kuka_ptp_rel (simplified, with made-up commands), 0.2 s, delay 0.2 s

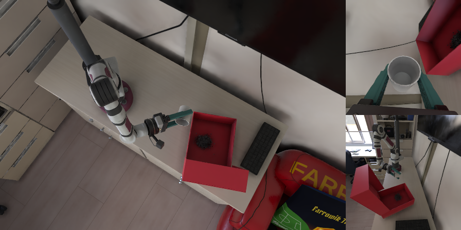R joints 78 34 139 -60 -91 -62, 288 -223 953, 97 12 -22, -21 -13 -97, 52. Camera 155 -516 2006, 7 28 -96, 97 -25 0

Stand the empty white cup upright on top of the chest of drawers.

PTP_REL {A1 1.83, A2 -0.27, A3 -0.06, A4 -3.90, A5 2.09, A6 -7.96}
GRIP(47.6)
